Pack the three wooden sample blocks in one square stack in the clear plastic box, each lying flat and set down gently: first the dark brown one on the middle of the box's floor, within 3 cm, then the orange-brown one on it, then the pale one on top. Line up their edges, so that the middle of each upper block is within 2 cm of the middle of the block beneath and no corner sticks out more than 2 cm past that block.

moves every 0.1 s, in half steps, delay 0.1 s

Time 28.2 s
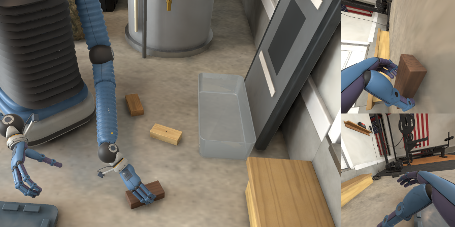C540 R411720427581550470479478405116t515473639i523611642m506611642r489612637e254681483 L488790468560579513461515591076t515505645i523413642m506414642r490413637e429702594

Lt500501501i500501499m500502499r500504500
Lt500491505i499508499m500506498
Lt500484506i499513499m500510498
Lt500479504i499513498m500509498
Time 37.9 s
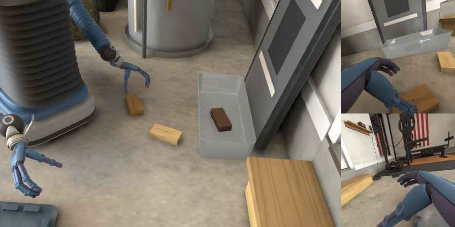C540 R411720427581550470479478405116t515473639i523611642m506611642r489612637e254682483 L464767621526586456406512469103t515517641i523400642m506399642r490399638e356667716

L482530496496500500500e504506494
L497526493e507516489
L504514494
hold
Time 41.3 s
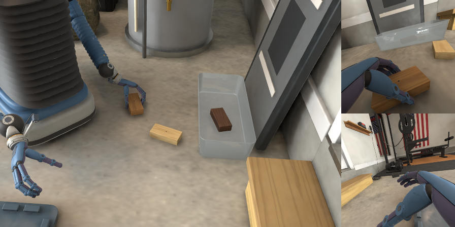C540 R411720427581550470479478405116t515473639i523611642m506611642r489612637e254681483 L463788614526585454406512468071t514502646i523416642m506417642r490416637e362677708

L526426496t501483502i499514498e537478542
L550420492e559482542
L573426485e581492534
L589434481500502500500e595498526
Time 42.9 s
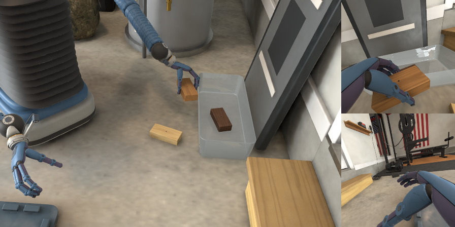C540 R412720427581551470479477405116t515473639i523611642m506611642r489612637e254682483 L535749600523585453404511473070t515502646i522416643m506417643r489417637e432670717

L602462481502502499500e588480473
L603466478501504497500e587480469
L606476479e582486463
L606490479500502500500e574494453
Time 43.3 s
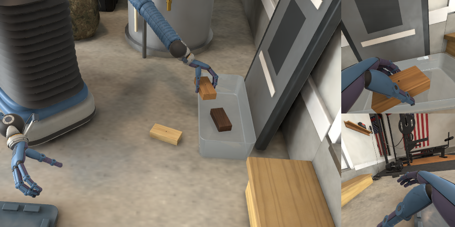C540 R412719427581550470479477405116t515473639i523611642m506611642r489612637e254681483 L557743595523585453404512476070t515502646i522417643m506417643r489417637e451666712

L597512480e560506443
L584538484500502500500e544520436
L560568488e522538434
L536588493t499484502i500514498e502550433
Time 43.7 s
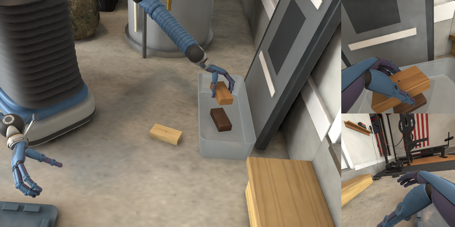C540 R412720427581551470479477405116t515473639i523611642m506611642r489612637e254681483 L576749592521585452403511477070t515502646i522417643m506417643r489417637e464666701

L518590496e488552438
L504580499e481548445
L498562501e482540458
L496544501e486530469
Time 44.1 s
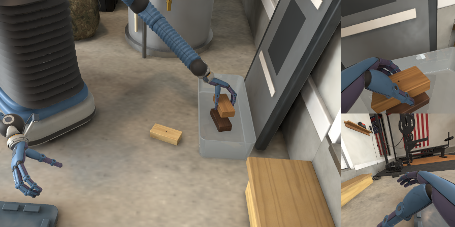C540 R411719427581551470479477405116t515473639i523611642m506611642r489612637e254681483 L580768591521585452403511477070t513502646i523417643m506417643r489417637e464675689

L496524500e492520478
L498506501e495508487
Lt502484502i499513498e498504494
hold
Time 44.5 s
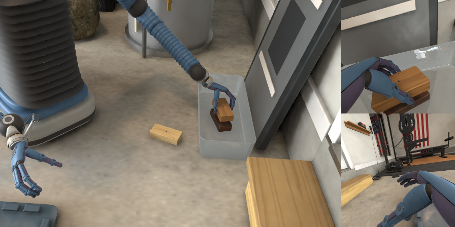C540 R412719427581550470479477405116t515473639i523611642m506611642r489612637e254681483 L580773591521585452403512477070t513502646i523417643m506417643r489417637e462679685

hold
L497500499499498498500
L497510499
L496518500501498497500
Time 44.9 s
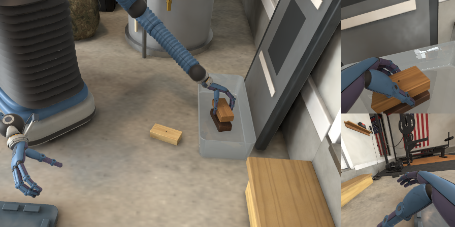C540 R412719427581550470479477405116t515473639i523611642m506611642r489612637e254681483 L580774591522585452404512476072t514504645i523417643m506417643r489417637e461680684

L499516498500498496500
L497516499501498497500
L500510500
L500504500
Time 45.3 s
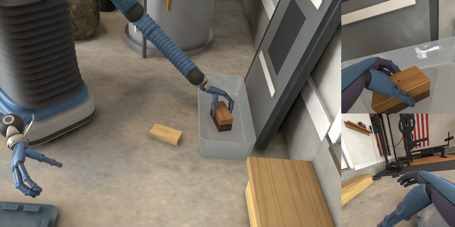C540 R412720427581551470479477405116t515473639i523611642m506611642r489612637e254681483 L580779590524585453404513475072t514504645i523417643m506417643r489417637e458684680

L498502501
hold
hold
L500498500t501486502i499510498m500506498r500502500
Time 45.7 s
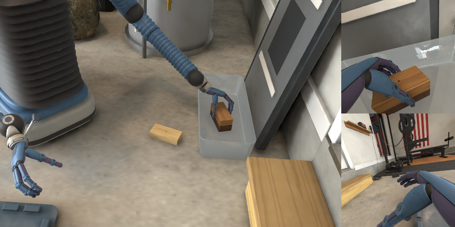C540 R412719427581550470479477405116t515473639i523611642m506611642r489612637e254681483 L580780591524585453404513475072t514504645i523417643m506417643r489417637e457685679

Lt500495501i500503499m500502499r500501500
Lt500500501i500499500m500499500r500499500
Lt500500499
Lt500502498r500499500
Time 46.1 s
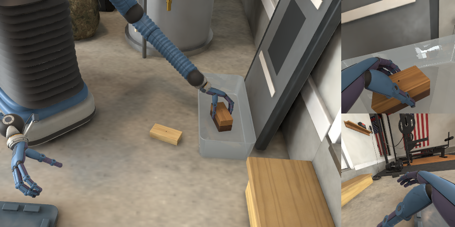C540 R411719427581550470479477405116t515473639i523611642m506611642r489612637e254681483 L580780591524585453404514475075t514505645i523415642m506416643r489416637e457685678

L500494500i500499500m500499500r500499500
L500484500t500499499i500497500m500497500r500497500e507492506
L500470500t500506499i500491500m500491500r500491500e510486515
L500448500t500515497i500484499m500484499r500483499e512478527
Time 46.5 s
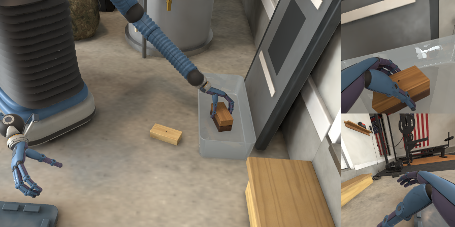C540 R412720427581550470479477405116t515473639i523611642m506611642r489612637e254681483 L580779591524585453404514475083t514510642i523412643m506413643r489413637e458685679

L498434501t501515497i500488499m500487499r500487500e514472537
L492414496t501506499i500495499m500494499r500494500e513466546
L482402492498496501500t501498501i500501500e508468548
L461404487497488499500t500496501m500501500e482488537
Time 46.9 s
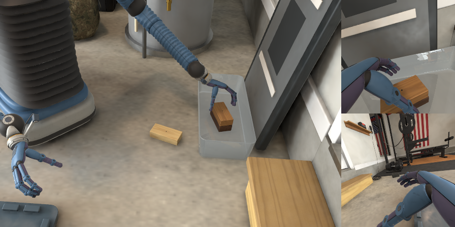C540 R412719427581550470479477405116t515473639i523611642m506611642r489612637e254681483 L579764590525585453404514475109t515523640i523399642m506399642r489399637e460679687

L438418478497480499500t500497500e453516518
L418442469496472500500t500498500e429544493
L406464465496468500500t500498500e412562471
L396486462497466497500e401572454
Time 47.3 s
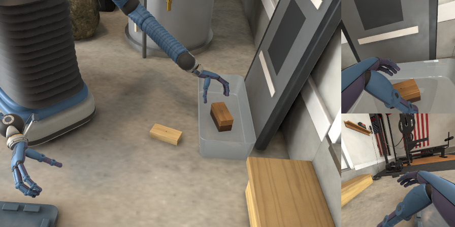C540 R411720427581550470479477405116t515473639i523611642m506611642r489612637e254681483 L565750585532584456410513459104t515518641i523400642m506400642r489399637e452681692

L395500460497466497500e399572442
L395514460497466497500e397568432
L395518460497466497500e397560425
L395520458497466497500e400554422
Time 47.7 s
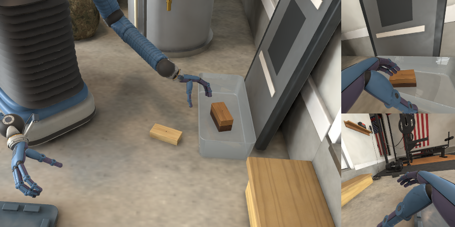C540 R412720427581550470479477405116t515473639i523611642m506611642r489612637e254682483 L545750578544582463423513438102t515517641i523400642m506400642r489399637e431695682

L395522458497466497500e403546419
L396524458497466497500e406540416
L398526457499466496500e433528429
L398532457499466496500e461520442
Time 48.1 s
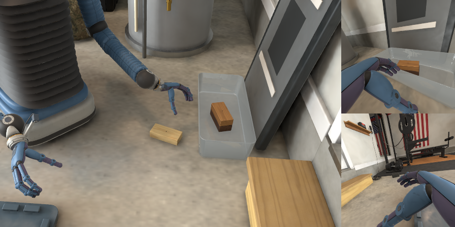C540 R411719427581550470479477405116t515473639i523611642m506611642r489612637e254681483 L523755570553580473440513421102t515517641i523400642m506400642r489399637e411704667

L403536458499466496500e492512456
L414542460499472496500e514508463
L432546466499478496500e510508460
L459554477500486500500e498508460
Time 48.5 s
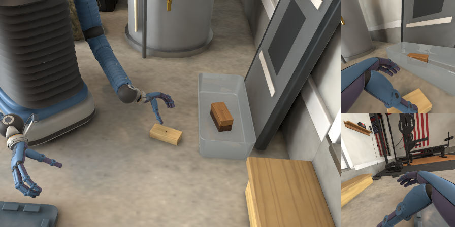C540 R411720427581550470479478405116t515473639i523611642m506611642r489612637e254681483 L505762563561578485460514410102t515517641i523400642m506400642r489399637e407707657

L483552483498494501500e497506465
L501542491
L505532496
L506516500501500502500
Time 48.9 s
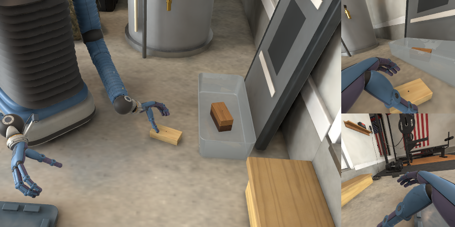C540 R411720427581550470479478405116t515473639i523611642m506611642r489612637e254681483 L502773560562578487464514408102t515517641i523400642m506400642r489399637e407708651

hold
hold
hold
L504508499t500496500i500503500m500504500r500503500
L509522496t500495501i500504500m500502500r500504500
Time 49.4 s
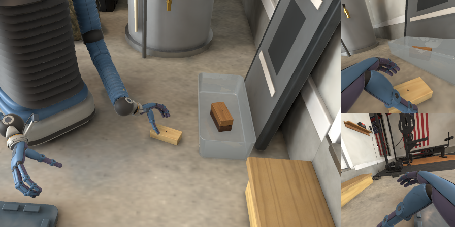C540 R411720427581550470479478405116t515473639i523611642m506611642r489612637e254681483 L502774560561578488464514408102t515517641i523400642m506400642r489399637e407708650

L519540495t500499500i500502500r500501500
L524552495t500498500i500502500m500501500r500501500e522502473
L522552496t500491501i500505500m500503500e522502474
L520542497t500500499i500500501m500501500e519502476
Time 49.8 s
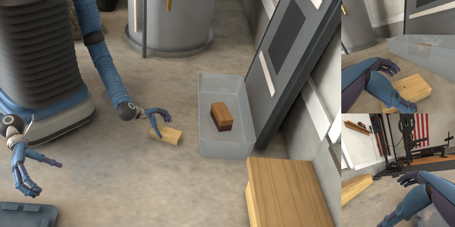C540 R411720427581550470479478405116t515473639i523611642m506611642r489612637e254681483 L506782559561578488464514408096t515514642i523403642m506402642r489402637e410709646

L515532499t500502499i500498500e512502481
L510520498e510500486
L504508499t500502500
hold
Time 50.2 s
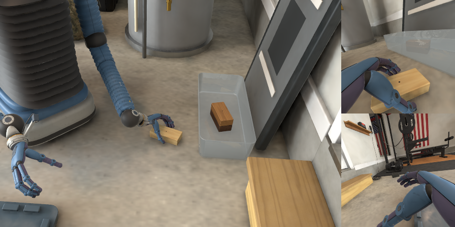C540 R411720427581550470479478405116t515473639i523611642m506611642r489612637e254681483 L509790559561578488464514408094t515513641i523403642m506403642r489402637e413709642

hold
hold
L500498500
L500500500
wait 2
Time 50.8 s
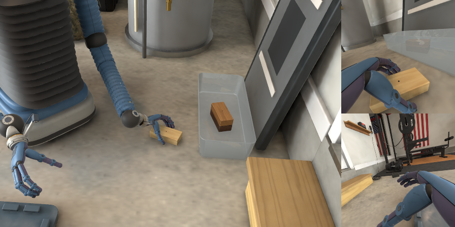C540 R411720427581550470479478405116t515473639i523611642m506611642r489612637e254681483 L509790558561578488464514408095t515514641i523403642m506403642r489402637e413709642

L500498500
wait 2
Lt500499501i500502500m500502500r500502500
Lt500497502i500506500m500505500r500505500
Lt500491500i500509500m500509500r500508500
Lt500488500i500510500m500510500r500510500
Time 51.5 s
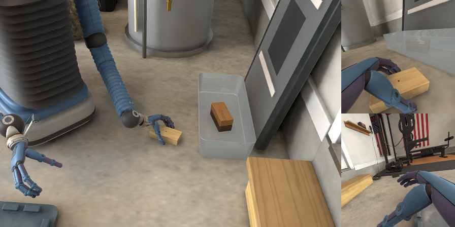C540 R411720427581550470479478405116t515473639i523611642m506611642r489612637e254681483 L509791558561578488464514408090t515512643i523407642m506407642r489406637e413709642

Lt500490500i500510500m500511500r500511500
Li500505500m500506500r500510500
Li500500501m500505500r500505500
Lt500497502i500504499m500502499r500500499
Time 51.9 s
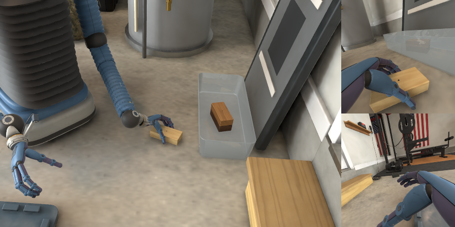C540 R411720427581550470479478405116t515473639i523611642m506611642r489612637e254681483 L509791558561578488464514408081t515510641i523413642m506414643r489416638e413709642

Lt499487506i499511499m500506499r500501499
Lt499479506i499516498m500509498r500502499
L500494500t500479504i499514499m500508499r500503500
L500484500i499514498m500508498r500504500
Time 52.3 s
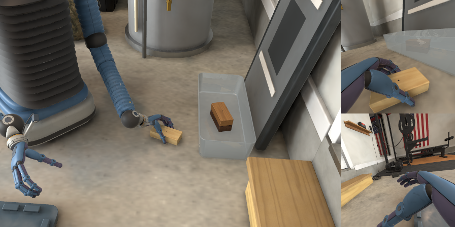C540 R411720427581550470479478405116t515473639i523611642m506611642r489612637e254681483 L509791558561578488464514408072t514503646i523415642m506416642r489415637e413709642

L500470500t502485502m500509498
L500448500i499515498r500505500
L500428500i499514498e500498522
L505408502e504496528
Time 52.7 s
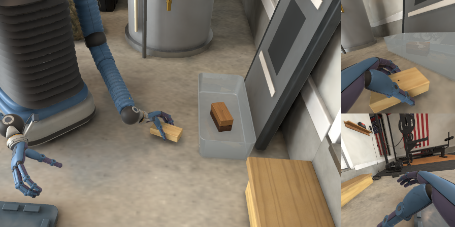C540 R411720427581550470479478405116t515473639i523611642m506611642r489612637e254681483 L509783558561578488464514408072t515503646i523416642m506417642r489417638e412709644

L513396506499504498500e510494537
L526392514499516498500e522488558
L543398522500528500500e540478579
L561412532500534500500e559468593
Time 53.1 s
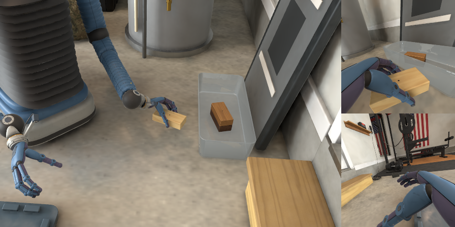C540 R411720427581550470479478405116t515473639i523611642m506611642r489612637e254681483 L513762560560578483457513411072t515503646i523416642m506417642r489417638e414707653

L579428539500536500500e571460597
L592450546500538500500e580452598
L600466550499540498500t500483502m500507498e583442597
L603480551497538499500e585434590
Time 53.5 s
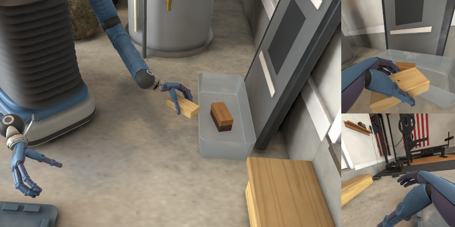C540 R411720427581550470479478405116t515473639i523611642m506611642r489612637e254681483 L530750568553578468435514425072t515503646i523416642m506417642r489417638e428699673

L605490552498538501500e586430581
L605498552500538500500e587426572
L608500553500538500500e588424563
L608504553500538500500e586422551
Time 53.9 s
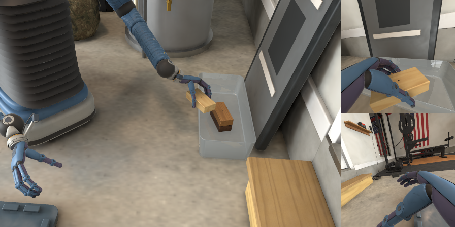C540 R411720427581550470479477405116t515473639i523611642m506611642r489612637e254681483 L551749577542578454417514446074t515505645i523416642m506416642r489417638e446685690

L607510552500538500500e582424537
L601516547499534498500e575436519
L592524545500530500500
L567538537500520500500
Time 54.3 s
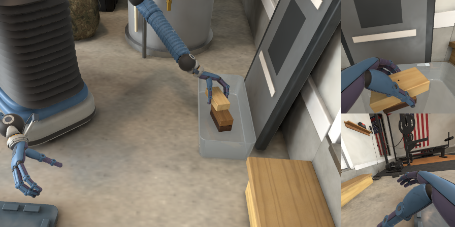C540 R412719427581550470479477405116t515473639i523611642m506611642r489612637e254681483 L572752586529578445406514470074t515505645i523416642m506416642r489417638e463669698

L545544524498510501500
L520544514
L508530505
L499516503
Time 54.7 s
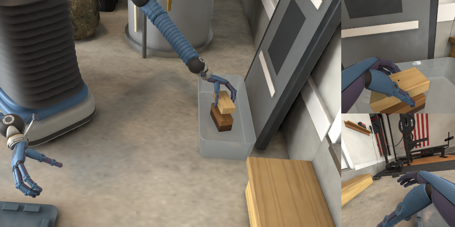C540 R412719427581551470479477405116t515473639i523611642m506611642r489612637e254681483 L580762591524578442404513477074t515505645i523416642m506416642r489417638e467669695

hold
hold
Lt501480503i499514498r501503499
hold
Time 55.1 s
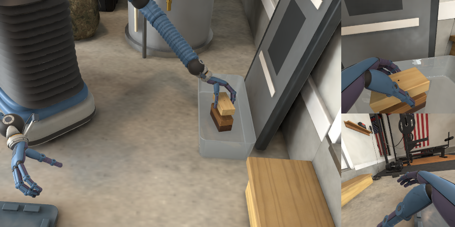C540 R412719427581550470479477405116t515473639i523611642m506611642r489612637e254681483 L580763591525578442404513476074t515505645i523416642m506416642r489417638e466671693

L500494500
hold
L500492500
L500492500
L500492500
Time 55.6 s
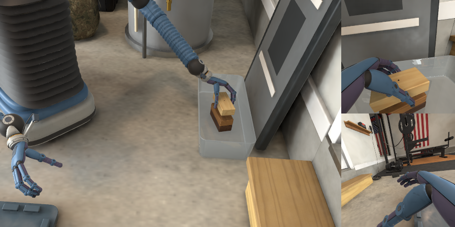C540 R411719427581550470479477405116t515473639i523611642m506611642r489612637e254681483 L580763591525578442404513476074t515505645i523415642m506416642r490416638e466671693

hold
hold
hold
L497504499501500497500
L496512500503498497500e487520483
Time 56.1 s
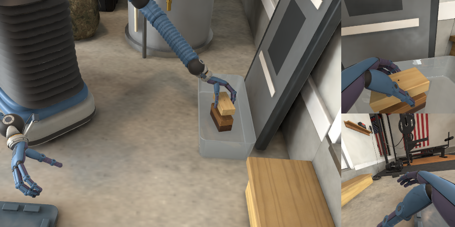C540 R412719427581550470479477405116t515473639i523611642m506611642r489612637e254681483 L580763591525578442404513476074t515504645i523415642m506416642r490416638e466671693

L496520500501498497500e484524480
L500518500500498496500e485524478
L496518500e489522481
L497510499e492516486
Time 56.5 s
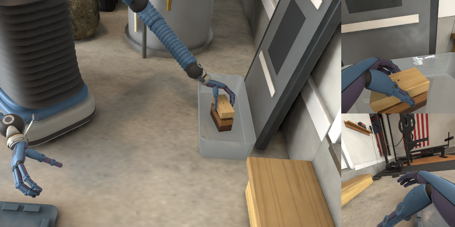C540 R412720427581550470479477405116t515473639i523611642m506611642r489612637e254681483 L579768590527578444404516475074t515504645i523415642m506416642r490416638e463675690

L498506501
L498504501
hold
L500496500
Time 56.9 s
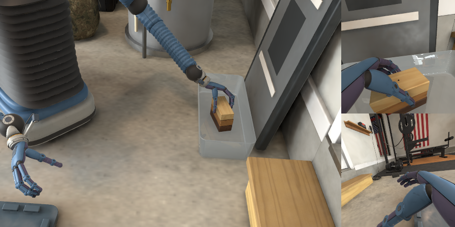C540 R412719427581550470479477405116t515473639i523611642m506611642r489612637e254681483 L579770590528578444404516475074t515504645i523415642m506416642r490416638e462677688

hold
hold
L500498500t501490502i500507499m500504499r500502500
Lt500499500i500500501m500501500r500501500
Lt500501500i500499500m500499500r500499500
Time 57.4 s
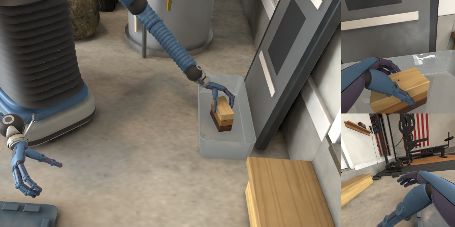C540 R411719427581550470479477405116t515473639i523611642m506611642r489612637e254681483 L579771590528578444404516475074t515505645i523415642m506416642r490416638e462678688

Lt500500499
Lt500501499i500500499m500499500r500499500
L500494500t500501499i500499500m500499500r500499500
L501484502t500504499i500495500m500495500r500494500
L500472500t500513497i500487500m500487499r500488500
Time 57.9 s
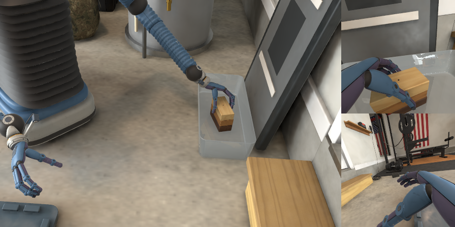C540 R411720427581550470479477405116t515473639i523611642m506611642r489612637e254681483 L579771590528578444404516475082t515509643i523412643m506413643r489414638e462678688

L500454500t500517495i500485499m500485499r500484500
L497438499t500514496i500487499m500486499r500486500
L493418498t500506499i500493500m500492500r500491500e527450543
L483408494e529442549
